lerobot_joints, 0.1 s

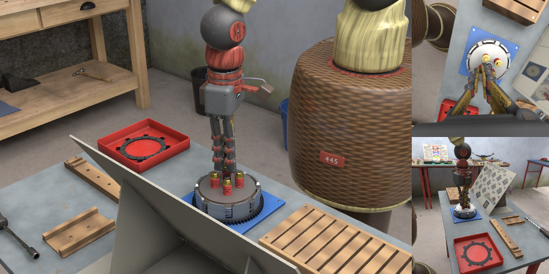R joints 18 8 40 107 1 26 58, 451 -130 94, 0 1 -100, 97 22 0, 6. Torso joints 271. Camera 1154 331 620, -71 -51 -49, -57 82 -3
{"j1.pos": 17.6, "j2.pos": 7.6, "j3.pos": 39.7, "j4.pos": 106.7, "j5.pos": 1.3, "j6.pos": 26.0, "j7.pos": 58.3, "grip.pos": 5, "t1.pos": 271.2}

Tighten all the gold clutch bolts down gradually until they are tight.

{"j1.pos": 17.4, "j2.pos": 7.5, "j3.pos": 39.7, "j4.pos": 106.9, "j5.pos": 0.6, "j6.pos": 26.0, "j7.pos": 59.3, "grip.pos": 12, "t1.pos": 271.1}
